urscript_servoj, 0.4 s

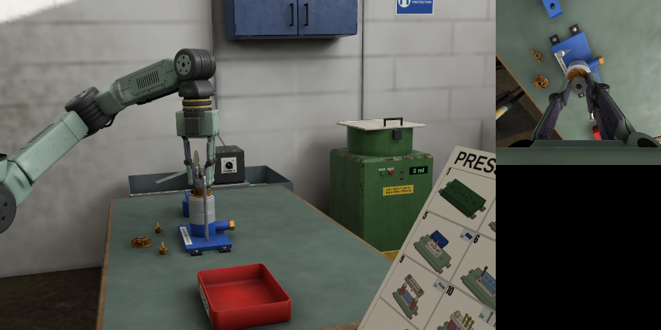R joints -52 118 73 93 60 104 -118, 694 -16 146, 0 0 -100, 93 -36 0, 27. Torso joints 550. Base. Camera 582 -1113 370, 19 96 -18, 98 -20 -3
servoj([-0.9059, 2.0661, 1.2689, 1.6215, 1.0451, 1.8127, -2.0559])
rq_move(198)
set_torso([0.550])
set_base([0.000, 0.000, 0.0000])

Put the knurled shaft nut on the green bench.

servoj([-0.9109, 2.0832, 1.2836, 1.6181, 1.0286, 1.7981, -2.7907])
rq_move(255)
set_torso([0.552])
set_base([0.000, 0.000, -0.0002])
